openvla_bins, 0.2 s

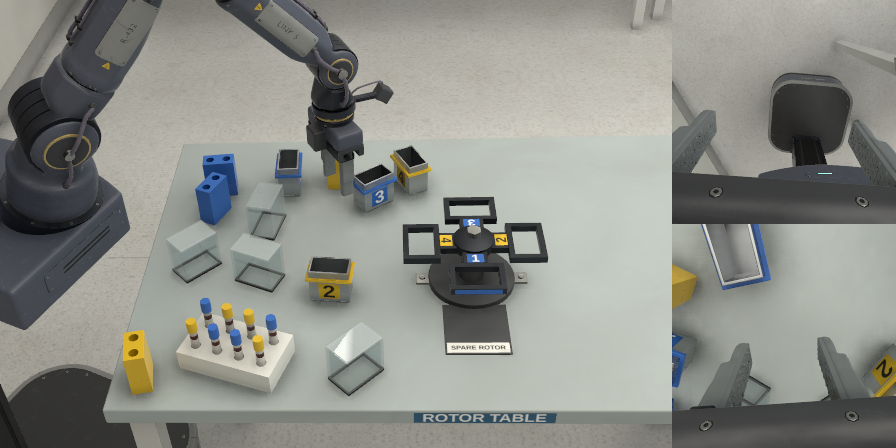R 4 -78 1512, 5 77 63, 45 55 -70, 54. L -591 -502 1680, 5 77 63, 89 26 -38, 110. Base. Camera 1015, -5 -77 -64

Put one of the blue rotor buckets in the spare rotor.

131 124 132 130 150 146 126 128 128 128 128 128 128 255 128 128 128
